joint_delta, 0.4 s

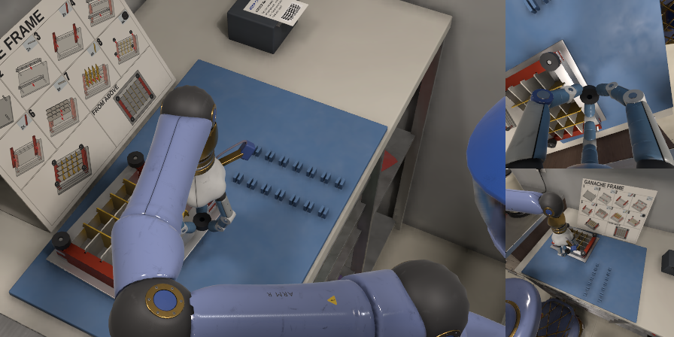R joints -50 71 -94 120 71 84 168, 435 -76 902, 0 -1 -100, -53 85 -1, 23, tips 0 -20 146, 17 9 146, -17 9 145. Torso joints 504. Base. Camera 6 505 1912, 31 -55 -78, -88 -48 -2

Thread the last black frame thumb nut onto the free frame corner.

R389483537431489485344486t500509496i489494494m512494494 B500500500
